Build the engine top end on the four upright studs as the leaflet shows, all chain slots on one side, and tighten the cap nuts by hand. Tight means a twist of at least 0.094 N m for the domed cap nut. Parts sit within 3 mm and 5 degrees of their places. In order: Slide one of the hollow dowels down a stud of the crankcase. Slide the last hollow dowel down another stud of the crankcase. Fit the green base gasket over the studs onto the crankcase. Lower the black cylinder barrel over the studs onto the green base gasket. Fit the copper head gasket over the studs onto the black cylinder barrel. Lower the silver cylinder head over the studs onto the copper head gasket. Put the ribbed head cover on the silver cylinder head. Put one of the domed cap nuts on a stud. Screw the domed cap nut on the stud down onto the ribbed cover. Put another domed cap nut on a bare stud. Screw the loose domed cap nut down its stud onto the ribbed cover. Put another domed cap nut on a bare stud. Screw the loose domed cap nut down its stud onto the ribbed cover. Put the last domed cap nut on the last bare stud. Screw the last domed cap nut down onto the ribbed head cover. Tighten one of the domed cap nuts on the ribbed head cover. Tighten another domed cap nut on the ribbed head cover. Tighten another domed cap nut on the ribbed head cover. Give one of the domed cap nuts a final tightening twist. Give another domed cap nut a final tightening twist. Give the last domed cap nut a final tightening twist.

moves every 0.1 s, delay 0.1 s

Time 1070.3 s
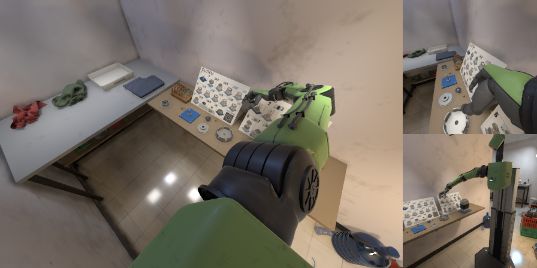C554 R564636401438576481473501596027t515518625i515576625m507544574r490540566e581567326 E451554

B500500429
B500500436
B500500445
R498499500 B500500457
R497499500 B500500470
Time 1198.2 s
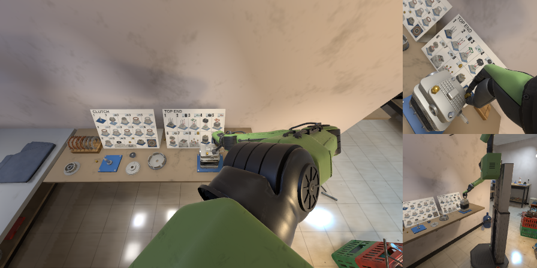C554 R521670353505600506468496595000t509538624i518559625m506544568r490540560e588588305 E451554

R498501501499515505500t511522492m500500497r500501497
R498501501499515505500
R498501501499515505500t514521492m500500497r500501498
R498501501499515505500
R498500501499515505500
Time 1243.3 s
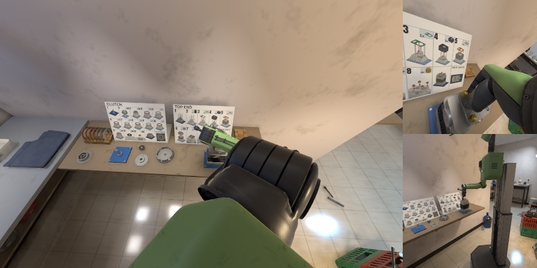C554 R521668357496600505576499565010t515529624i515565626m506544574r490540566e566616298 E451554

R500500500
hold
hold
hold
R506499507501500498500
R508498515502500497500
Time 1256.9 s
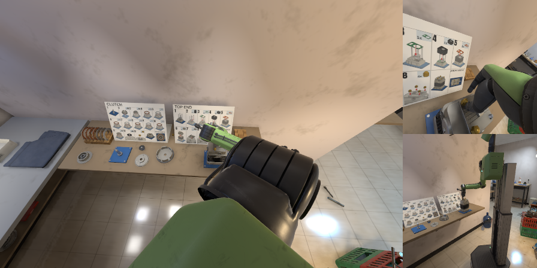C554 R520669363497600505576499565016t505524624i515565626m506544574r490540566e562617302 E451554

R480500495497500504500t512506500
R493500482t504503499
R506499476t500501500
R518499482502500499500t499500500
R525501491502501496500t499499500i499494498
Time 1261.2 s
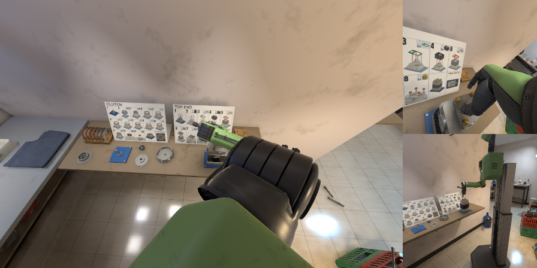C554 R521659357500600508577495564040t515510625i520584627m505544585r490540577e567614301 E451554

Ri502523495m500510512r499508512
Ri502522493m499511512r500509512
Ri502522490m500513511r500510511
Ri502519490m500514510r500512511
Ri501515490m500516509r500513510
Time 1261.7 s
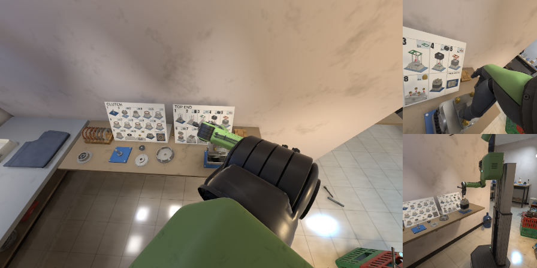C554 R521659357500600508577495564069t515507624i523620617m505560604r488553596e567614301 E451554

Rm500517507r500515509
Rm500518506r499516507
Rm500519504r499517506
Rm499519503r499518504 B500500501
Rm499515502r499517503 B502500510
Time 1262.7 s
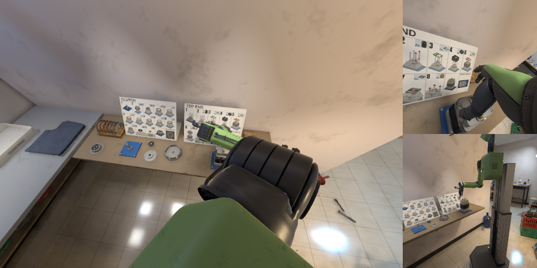C554 R521659357500600508577495564096t515507624i524631609m504606619r487596613e564614303 E451554

Rm500507501r500506502 B510501556
Rm500507501r499506501 B507500543
Rm500507500r499507501 B504500526
Rm500507500r499507501
R502500499m500507500r500507500
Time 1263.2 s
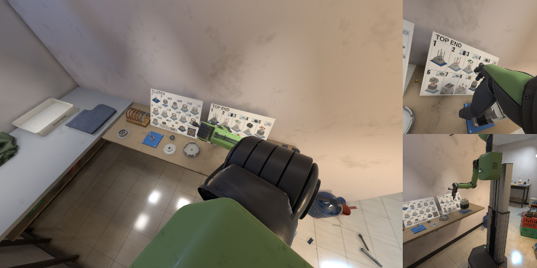C554 R521659357500600508577495564096t515507624i524631609m504618621r486607616e567614301 E451554

Rm500507499r500507500
Rm500507499r500507499
Rm500506499r500507499
Rm500504499r499507498
Rr499507498
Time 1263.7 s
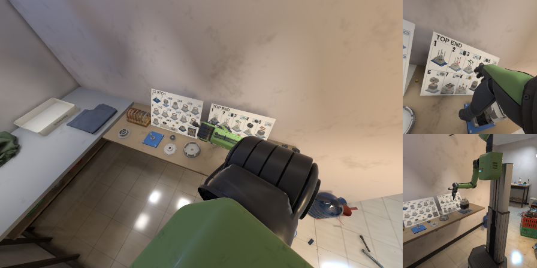C554 R521659357500600508577495564096t516507624i524631609m504630619r486620615e567614301 E451554

Rr499506498
Rr500505498
hold
R499500500500499500500
R494507505495491497500
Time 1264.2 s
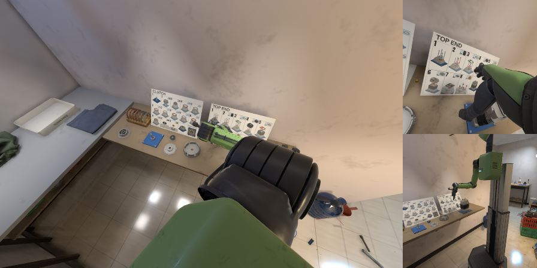C554 R521659357500600508577495564096t515507624i524631609m504630619r485627612e567614301 E451554

R488515511489481494500
R483519515487475493500
R482519515487473492500
R483518514488472492500
R484517513489471492500
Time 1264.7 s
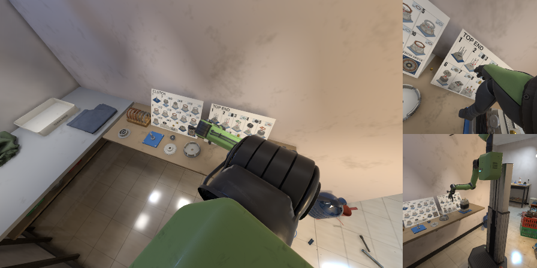C554 R515667363512599490547503588096t516507624i524631609m504630619r485627612e558619303 E451554

R484516512490471492500
R484515512490471492500t499499500
R484515513491470492500t499498500
R483514514492470492500t499497500
R483513513493470492500t499497500
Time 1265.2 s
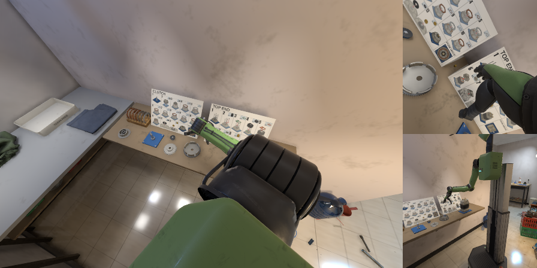C554 R507676370534593485497517598096t515505624i524631609m504630619r485627612e546622304 E451554

R484512513494471492500t500497500
R489508508497480494500
R495502503499491498500t500498500
R499500500
hold
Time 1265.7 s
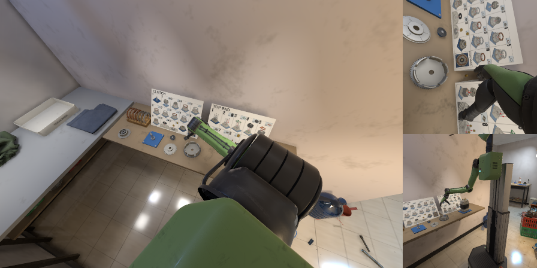C554 R502680374547588493466526590096t514502624i524631609m504630619r485627612e541624305 E451554

hold
hold
R500501500
R500506500e500506500
R501513500e500514500
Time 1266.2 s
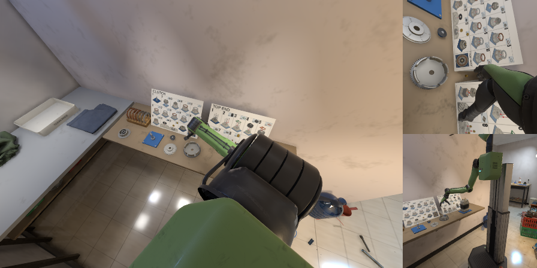C554 R502680375547588493466526590096t514501624i524631609m504630619r485627612e541624305 E451554

R500521500e500520500
R500526500e499522499
R499525500e499523499
R499523500e500522500
R499521499e500522500
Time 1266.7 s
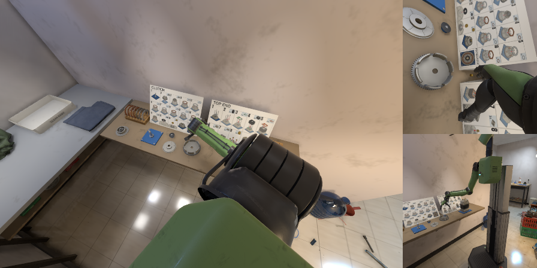C554 R502681375547588493466526590096t514501624i524631609m504630619r485627612e540625305 E451554

R500522499e500522500
R500523500e500522500
R500521500e500522500
R499516500e501521501
R500509500e501514501
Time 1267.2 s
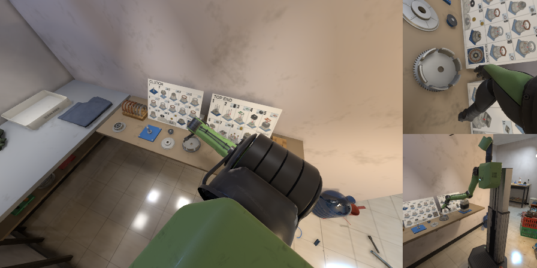C554 R502681374547588493466526590096t514501624i524631609m504630619r485627612e541625305 E451554

hold
hold
hold
hold
R504503513501500499500
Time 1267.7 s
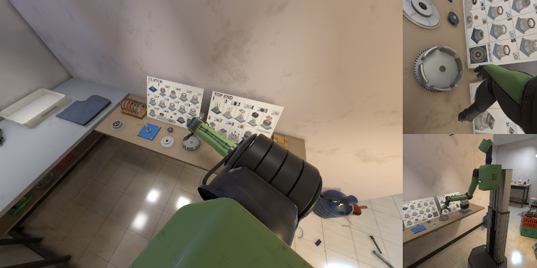C554 R502680375547588493466526590096t514501624i524631609m504630619r485627612e541623305 E451554

R509505527503500499500
R511506533504500499500
R511505530503500499500
R509504524503499499500
R507503518
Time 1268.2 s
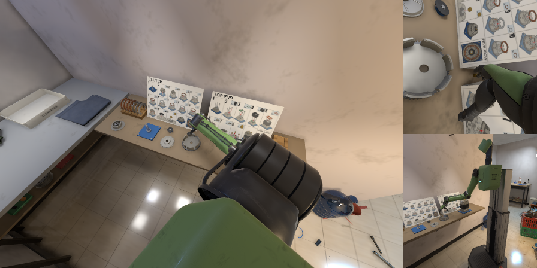C554 R506682388549587497466523591096t514501624i524631609m504630619r485627612e537620312 E451554

R506502514502500500500
R505501512502500500500
R505501511
R505502510501499499500
R502501506
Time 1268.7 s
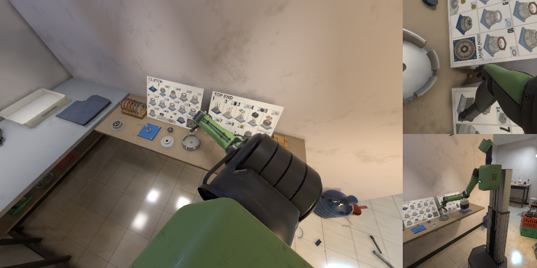C554 R509684395549587499465520592096t514501624i524631609m504630619r485627612e535618315 E451554

hold
hold
hold
R500502500
R500509500e501509500
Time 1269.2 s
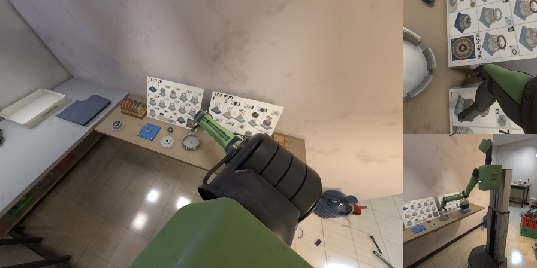C554 R510684396549587500465520591096t514501624i524631609m504630619r485627612e535618316 E451554

R500516500e501517500
R500518500e501520500
R500513501e501515500
R499507500
hold
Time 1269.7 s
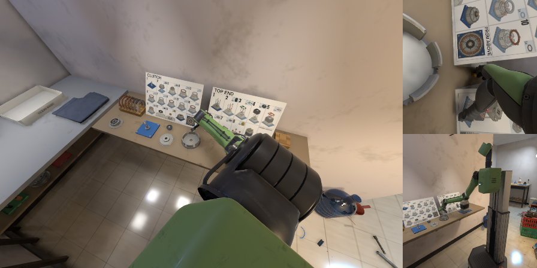C554 R510683396549587500465520592096t514501624i524631609m504630619r485627612e535618316 E451554

hold
hold
hold
R499500497
R497500494500499500500
R496500491
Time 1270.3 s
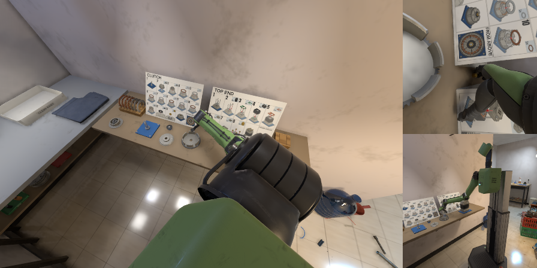C554 R509684395549587500464520591096t514501624i524631609m504630619r485627612e536619315 E451554

R496499490499499500500
R497499488499499499500
R496499487499498499500
R496499486498498499500
R496499486
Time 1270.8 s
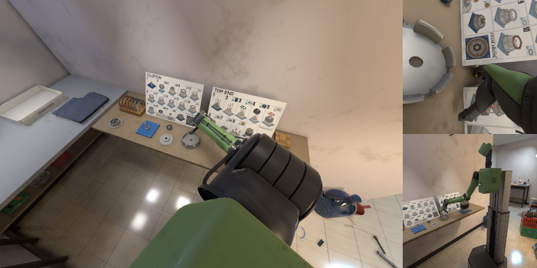C554 R507683389550587500462522590096t514501624i524631609m504630619r485627612e538620312 E451554

R496499486498499500500
R496499485498499499500
R496499485498499499500
R497498486498498499500
R499498486498496498500
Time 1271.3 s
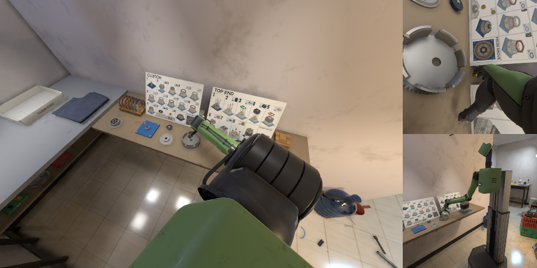C554 R505682381551586498460526588096t514501624i524631609m504630619r485627612e540622308 E451554

R500498487498495497500
R502498490498493496500
R503498492498491495500
R502498493498495496500
R501498493498499498500
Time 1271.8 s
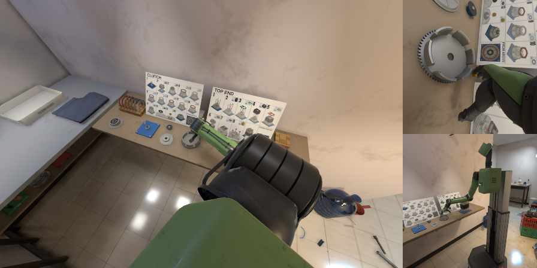C554 R507681376557582502452532582096t514501624i524631609m504630619r485627612e543623305 E451554

hold
hold
hold
R498500498499506501500
R497499495498510501500
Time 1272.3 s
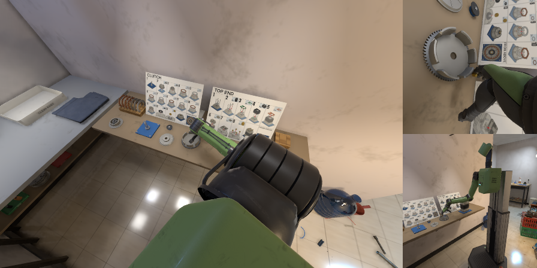C554 R506681375557582499455533583096t514501624i524632609m504630619r485627612e542623305 E451554

R496499494497512501500
R496498494497512501500
R498498493498512501500r500500501
R500499492498511500500r499499502
R502499491498508500500r499496503
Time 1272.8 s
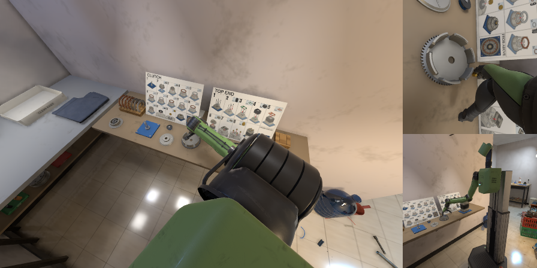C554 R505680371553583483473536589096t514501624i524632609m504630619r486630611e539624306 E451554

R504499492498506499500r498493505
R505499493498503498500r498491505
R504499495498501498500r499493503
R503499496r499497500
Rr500502497
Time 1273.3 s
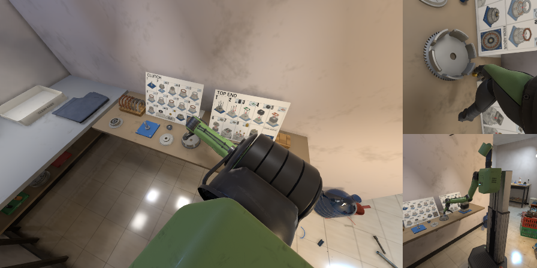C554 R507679367554581478478539589096t514502624i524632609m504630619r484622615e539624305 E451554

Rr501507495
Rr501508496
Rr501503499
Rr500499501
Rr500498502
R498499502
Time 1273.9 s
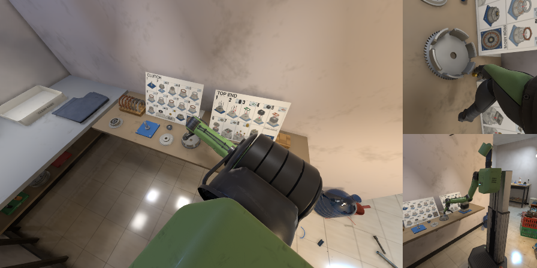C554 R507679367554581478478539589096t514501624i524632609m504630619r485628612e539624306 E451554

R495498504
R494496504
R495493503
R496489501
R495484501
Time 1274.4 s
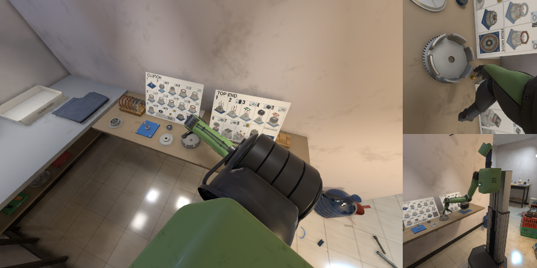C554 R505676369554581477478539589096t514501624i524632609m504630619r485628612e537623307 E451554

R495476498501501499500
R495470494501502499500
R495469489
R496473487500501499500
R498482490
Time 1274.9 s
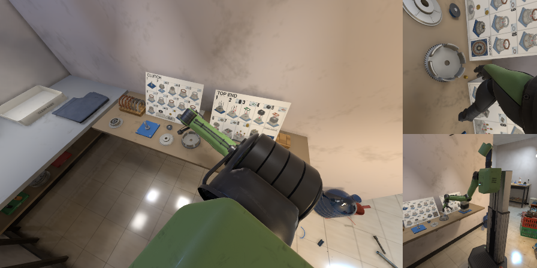C554 R502662365555581478480538590096t514501624i524632609m504630619r485628612e537623309 E451554

R499491494
R500496497
hold
hold
hold
R503501503502500501500t501501500i491457517m500447503r501449507
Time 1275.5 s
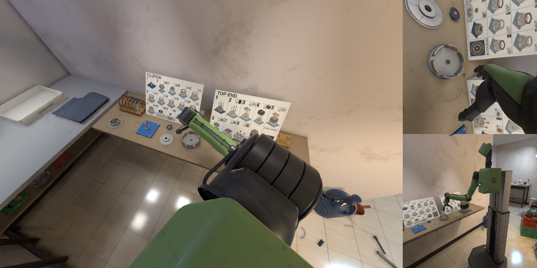C554 R502660363555580477481539590096t514501624i524632609m504630619r485628612e538622309 E451554

R506502506504500501500t501504500i491454517m501416472r504416481
R508503507505500501500i494462511m502427451r505425448
R508503507505500501500i498482501r504465448
R505502505504500501500t500502500i499489500
Rt500503500i500489500
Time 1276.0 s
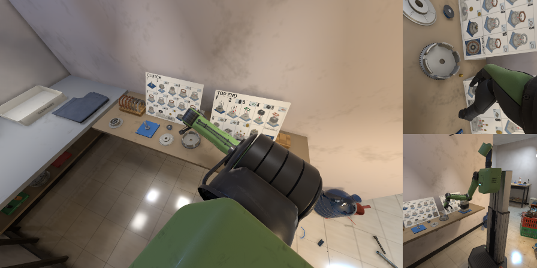C554 R505661367553583484480531593042t515506625i515581625m506544575r490541567e542621308 E451554

Rt500506500i500488500
Rt500508500i500494500
Rt500509500i500495500
Rt500509500
R500498500
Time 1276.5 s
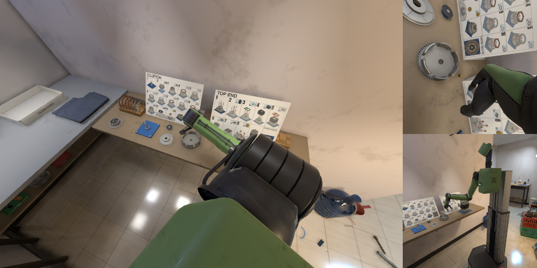C554 R505661367553583484480531593025t515517625i515570626m506544574r490540566e543621308 E451554

R500492500t501513497i502485496m500500498r500500498e500491500
R500483500t500504500i500499500m500499500r500499500e500483500
R500476499t501510498i501492498m500500499r500500499e500478501
R500473499t500498501i499508502m500500501r500500501e500478501
R500475500e500478501
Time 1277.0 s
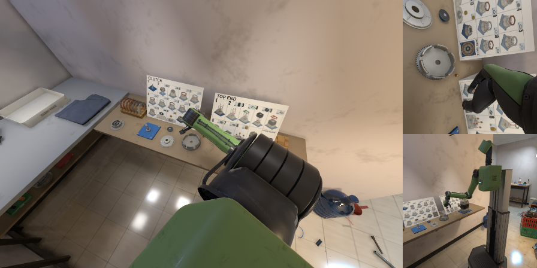C554 R505659367554583484480531593010t516528624i516563624m506544573r490540565e543621309 E451554

R500478500t499496501e500479500
R500480500i499502500e500479500
R500480500e500479500
R500483500e500479499
R500490500e500485498
